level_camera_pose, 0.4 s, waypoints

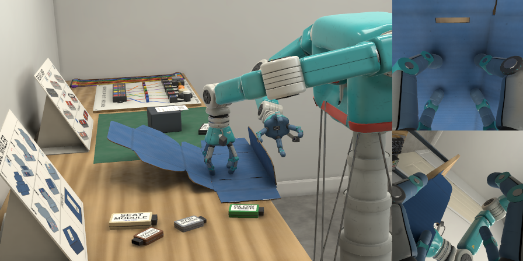R 236 503 1763, 4 13 -99, -9 -99 -13, 96, tips 0 -55 123, 54 0 123, 0 54 123, -64 0 121. L 48 557 1660, 1 100 0, -66 1 -76, 59, tips 0 36 123, 34 0 123, 0 -37 123, -34 0 122. Base. Camera 1372, -1 26 97, 100 4 0
R559626691504513401491401487096t500500500i500500500m500500500r500500500 L512639665501600500434501424059t500500500i500500500m500500500r500500500 B500500500

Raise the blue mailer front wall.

R569634700505506400535407496097i501500500m500501500r508500501 L512642664501600500435500424060t500500501i497500500r505500500
